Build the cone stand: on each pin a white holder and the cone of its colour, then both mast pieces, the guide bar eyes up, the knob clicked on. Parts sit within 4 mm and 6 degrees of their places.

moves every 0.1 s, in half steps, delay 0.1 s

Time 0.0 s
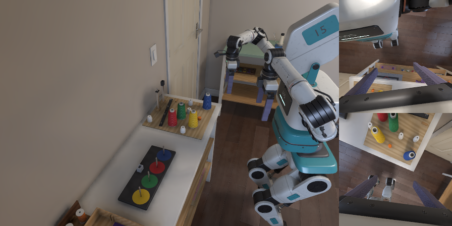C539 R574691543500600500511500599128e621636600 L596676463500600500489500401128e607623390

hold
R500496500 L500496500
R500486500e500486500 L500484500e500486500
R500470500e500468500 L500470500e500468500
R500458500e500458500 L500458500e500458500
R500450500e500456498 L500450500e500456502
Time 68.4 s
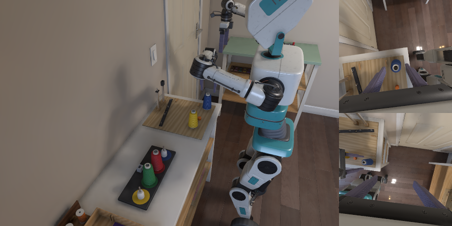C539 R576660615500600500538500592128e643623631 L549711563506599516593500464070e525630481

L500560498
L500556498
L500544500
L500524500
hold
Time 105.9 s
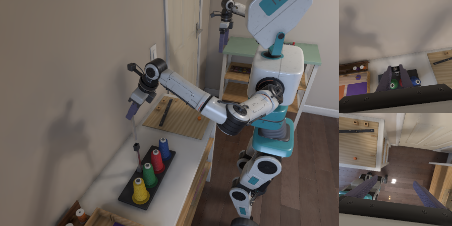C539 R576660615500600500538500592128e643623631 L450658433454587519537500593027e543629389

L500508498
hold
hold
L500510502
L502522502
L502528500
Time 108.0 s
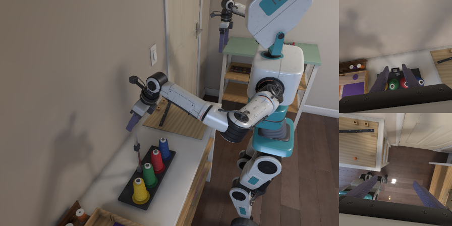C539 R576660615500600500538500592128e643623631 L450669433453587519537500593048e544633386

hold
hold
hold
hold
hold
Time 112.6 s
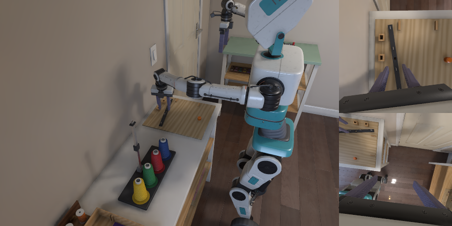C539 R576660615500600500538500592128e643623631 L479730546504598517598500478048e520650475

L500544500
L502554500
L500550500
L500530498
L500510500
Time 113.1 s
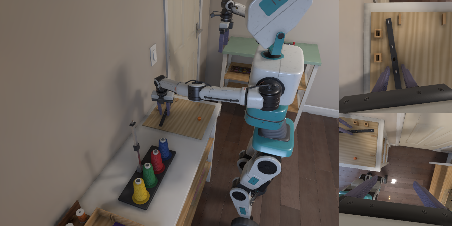C539 R576660615500600500538500592128e643623631 L479741546504598517598500478040e522657477

hold
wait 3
L500498500500500500460
hold
L500500500
hold
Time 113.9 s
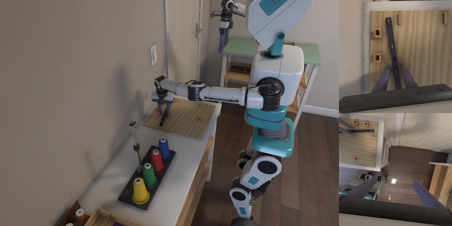C539 R576660615500600500538500592128e643623631 L479741546504598517598500478039e522657477

hold
hold
hold
hold
L500478500
L502454496500496500500
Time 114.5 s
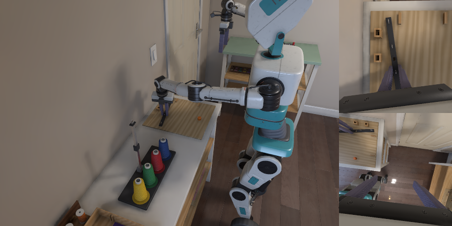C539 R576660615500600500538500592128e643623631 L479741546504598517598500478019e522657477

L505436482500486500500
L510432465500474500500e473440432
L513440455500466500500e479440423
L515450451500464498500e485450431
L513458451500464498500e492458436
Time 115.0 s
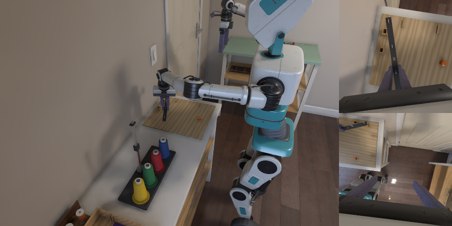C539 R576660615500600500538500592128e643623631 L481725538499598517600501499019e517644463

L511458451500464498500e496460442
L509458453500462498500e500460448
L507458453500462498500
L507458453500464498500
L507458451500464500500
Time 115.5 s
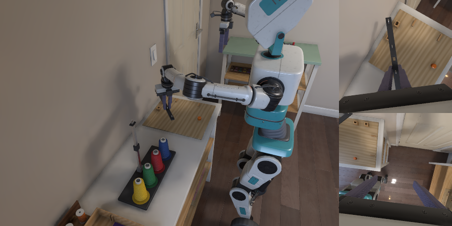C539 R576660615500600500538500592128e643623631 L484712524493598517593500537019e516631444

L505458452500462500500
L503460452498462498500
L503460454498464498500
L501458454500464500500
L499458452500462500500
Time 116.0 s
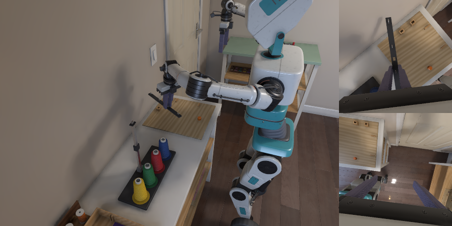C539 R576660615500600500538500592128e643623631 L485701511488598513574500567019e520623432

L499458452500462500500
L499458454500464498500
L497458454500464498500
L495458454498464500500e518474477
L495460454498464500500e519474479
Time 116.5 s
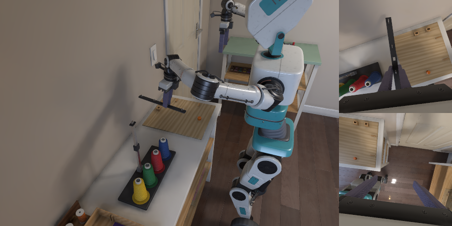C539 R576660615500600500538500592128e643623631 L484689498485598509547500588019e524617423

L493458454500462500500
L491458455500462500500
L491458455498464500500
L491458455498464500500
L489458455500464500500
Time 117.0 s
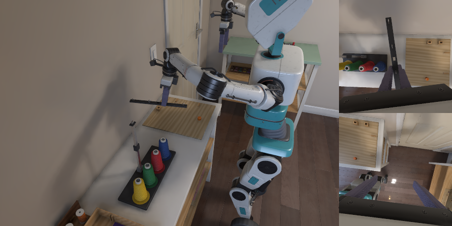C539 R576660615500600500538500592128e643623631 L482679486483598503517500599019e528613418

L487460455500464500500
L485460455500462500500
L485458457500462500500
L485458457498464500500
L485458455498464500500
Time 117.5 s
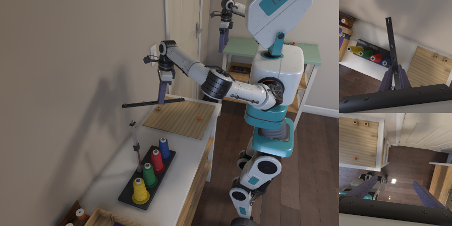C539 R576660615500600500538500592128e643623631 L478666473483598497478500598019e532610414

L483458455500462500500e512482499
L481458455500462500500
L479460457498464500500
L479464459498464500500
L479472457498464500500
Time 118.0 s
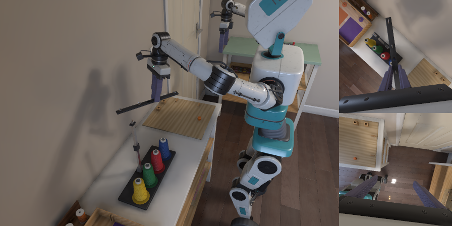C539 R576660615500600500538500592128e643623631 L473656462485599491448500586019e534606415

L477478457500464502500
L475482458500464502500
L473486458498462500500
L473492458498462500500
L473494460498464500500
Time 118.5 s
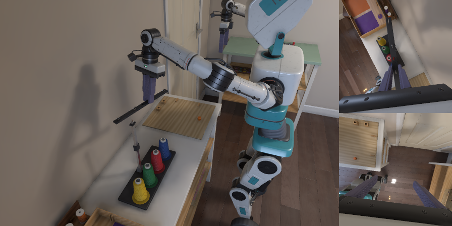C539 R576660615500600500538500592128e643623631 L466651449490599486419500559019e533605418

L473500460500466500500
L473506464500468502500
L480520473498476502500
L487528485498486500500
L493520492500494500500
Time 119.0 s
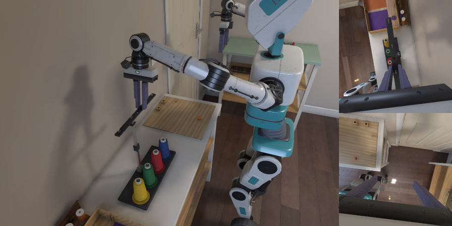C539 R576660615500600500538500592128e643623631 L460654441494598484407500537019e530608421

hold
hold
hold
L484502499
L468506496
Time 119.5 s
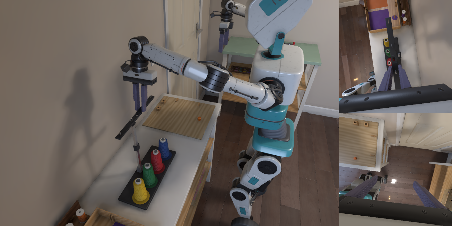C539 R576660615500600500538500592128e643623631 L460655441494598484407500537019e530608421

L470514498
L482520499498500502500
L494524498
L500524498
L500514500
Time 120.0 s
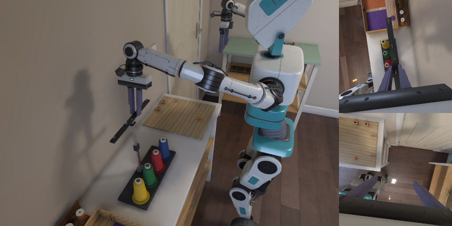C539 R576660615500600500538500592128e643623631 L454661440493598483407500537019e527611424

hold
L500500500
hold
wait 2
L500500498
L500502498
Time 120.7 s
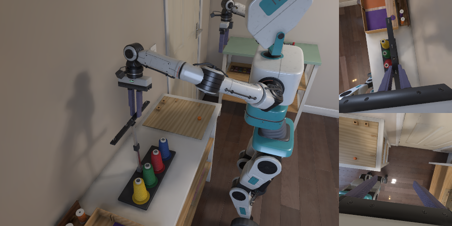C539 R576660615500600500538500592128e643623631 L454661440493598483407500537019e527611424

L498506498
L500512500
L500512500
L500510500500498500500
hold
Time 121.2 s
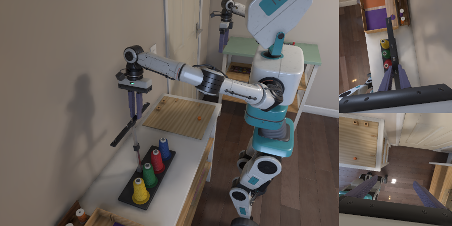C539 R576660615500600500538500592128e643623631 L454664440493598483407500536019e527612423

hold
hold
L500500500500500500520
hold
hold
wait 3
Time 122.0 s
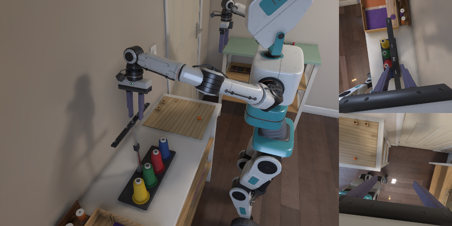C539 R576660615500600500538500592128e643623631 L454664440493598483407500536039e527612423

hold
hold
L500480500
L502458504500502500503
L515450519500510500500e511472511
L531456536500518500500
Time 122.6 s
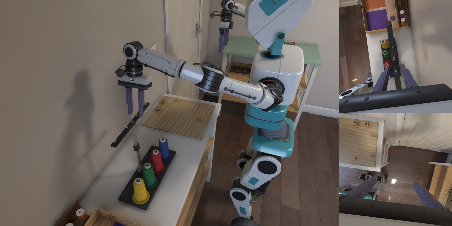C539 R576660615500600500538500592128e643623631 L455657441493598484408500539042e528609425

L548472555500526500500
L557488568500532500500
L561498574500536500500
L563504576502538498500
L563518574502536498500
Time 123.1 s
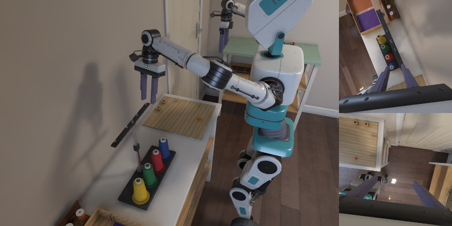C539 R576660615500600500538500592128e643623631 L470654459488598486424499565042e533604419

L561536572502534498500
L557552568500534498500e502502496
L555562564500532498500
L555566564502530498500
L553568565502530498500
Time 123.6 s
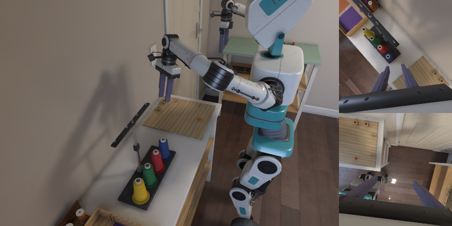C539 R576660615500600500538500592128e643623631 L485666476485598490445500583042e533605418

L553566565502532500500
L555566564502532500500
L555566564500530498500
L553566565500530498500e483506539
L553566565502530500500e483506543
